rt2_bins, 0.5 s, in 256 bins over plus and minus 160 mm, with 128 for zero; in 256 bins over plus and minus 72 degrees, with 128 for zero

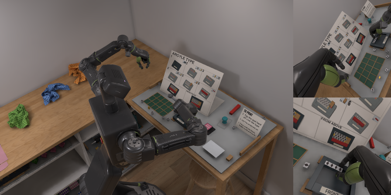R 493 125 54, -5 19 -98, 97 23 0, 7, tips 15 31 125, 16 60 125, 7 45 65, -10 42 58, -22 41 52. L 341 397 317, 0 -1 -100, -96 26 0, 6, tips 15 -31 125, 16 -61 125, 6 -44 74, -10 -40 66, -21 -39 60. Base. Camera -121 -1043 1438, 22 70 -67, 92 -39 -11

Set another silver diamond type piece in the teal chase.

0 126 121 143 128 128 128 229 128 128 128 128 130 129 128 128 128 128 128 128 128 128 128 133 119 124 128 128 138 233 128 128 127 127 127 128 128 128 128 128 128 128 128 128 128 128 128 128
